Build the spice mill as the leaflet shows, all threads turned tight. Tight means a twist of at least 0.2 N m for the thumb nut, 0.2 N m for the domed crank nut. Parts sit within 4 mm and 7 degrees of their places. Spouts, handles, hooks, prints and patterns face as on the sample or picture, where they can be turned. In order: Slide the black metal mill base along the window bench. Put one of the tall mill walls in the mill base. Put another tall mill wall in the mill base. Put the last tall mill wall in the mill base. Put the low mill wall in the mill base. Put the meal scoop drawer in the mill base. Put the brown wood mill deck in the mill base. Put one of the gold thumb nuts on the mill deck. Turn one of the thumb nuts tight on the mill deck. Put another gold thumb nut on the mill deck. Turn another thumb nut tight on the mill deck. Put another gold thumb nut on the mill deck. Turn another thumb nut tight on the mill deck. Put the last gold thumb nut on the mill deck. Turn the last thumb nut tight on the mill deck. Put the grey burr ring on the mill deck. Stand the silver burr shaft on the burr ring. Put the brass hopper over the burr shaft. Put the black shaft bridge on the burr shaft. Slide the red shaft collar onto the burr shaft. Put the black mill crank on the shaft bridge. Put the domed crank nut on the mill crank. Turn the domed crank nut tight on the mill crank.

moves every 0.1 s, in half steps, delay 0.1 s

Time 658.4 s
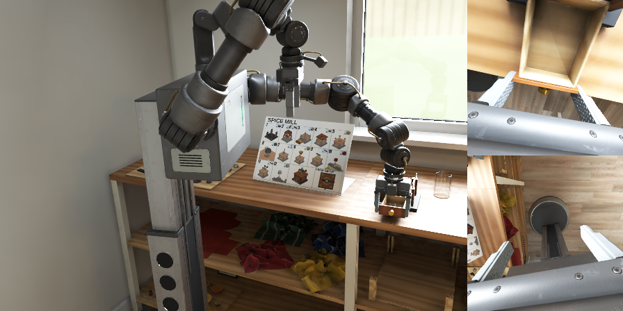C519 R536580554500600500472500404110e515501492 L626686588500600500588500453089e590584627

L504500507
L504500509
L504498509
hold
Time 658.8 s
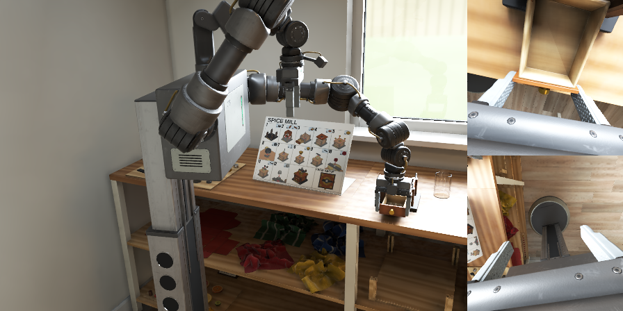C519 R536580554500600500472500404110e515501492 L627686590500600500588500453089e590584628

hold
hold
L510500522
L521500542
L529500558
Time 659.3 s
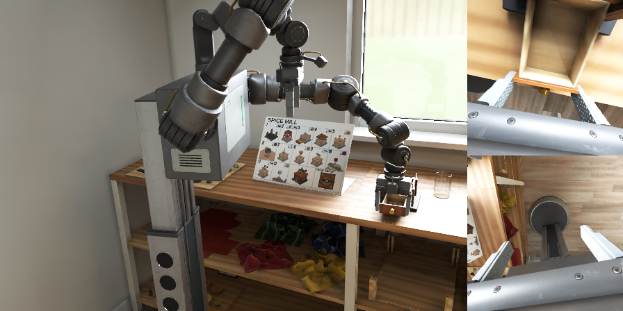C519 R536580553500600500472500404110e515501492 L628686593500600500588500452089e590584631

L531500559
L531500559e498508529
L527500556e501514525
L522500546e498508520
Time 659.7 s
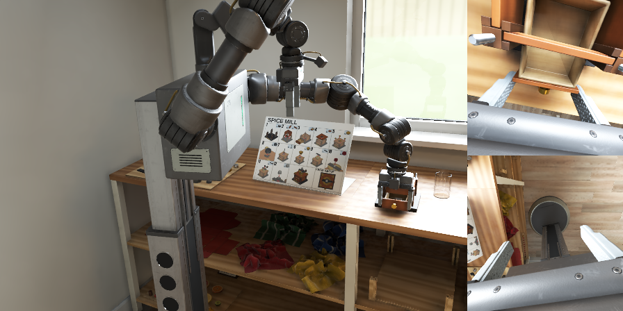C519 R536580554500600500472500404110e515501492 L634686604500600500588500452089e590585636

L517500534
L510500522
hold
hold
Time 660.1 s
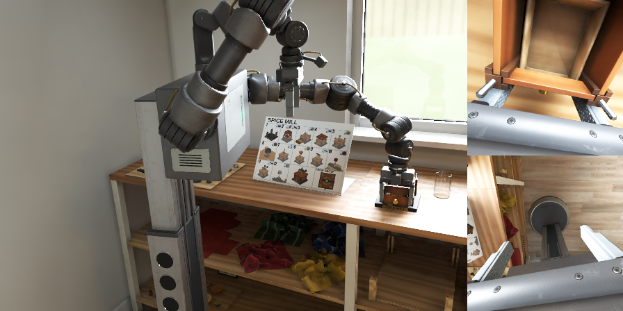C519 R536580554500600500472500404110e515501492 L637686610500600500588500453089e590586638

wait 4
L500502500
hold
hold
L500500500
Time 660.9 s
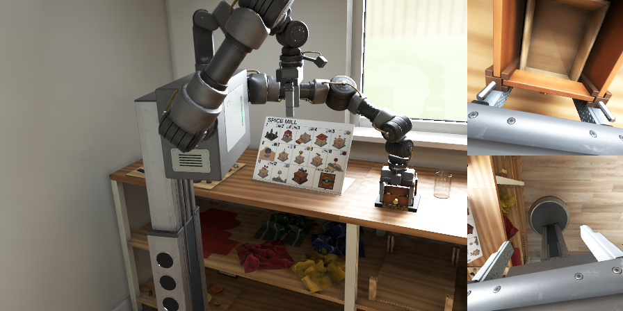C519 R536580554500600500472500404110e515501492 L637686610500600500588500453089e590586638

hold
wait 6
L500500500500500500512
hold
hold
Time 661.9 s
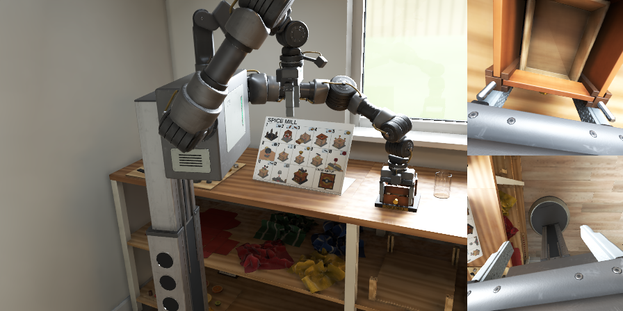C519 R536580554500600500472500404110e515501492 L637686610500600500588500453091e590586638

hold
hold
hold
L490478485
L481456473
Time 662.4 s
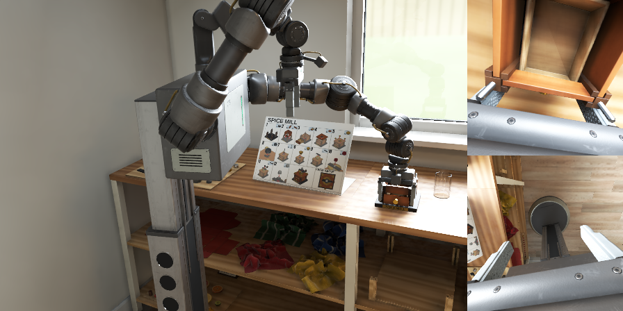C519 R536580554500600500472500404110e515501492 L637686610500600500588500453101e590585638

L463428485500502500500
L447416511500506500500
L437412531500510500500
L434418539500510500500
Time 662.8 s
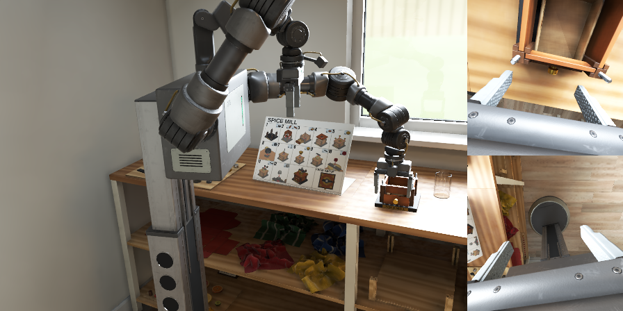C519 R536580553500600500472500404110e515501492 L629673609501600500587499450101e590573650

L444438536499508502500
L460456524499506502500e486464548
L478478512e492474519
Le497486503
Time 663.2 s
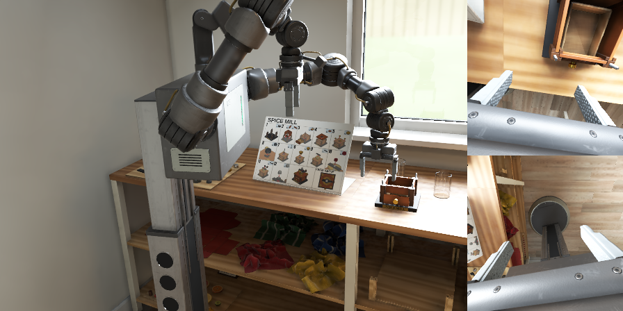C519 R536580554500600500472500404110e515501492 L620661615501600499584499446101e587565660

hold
hold
hold
hold
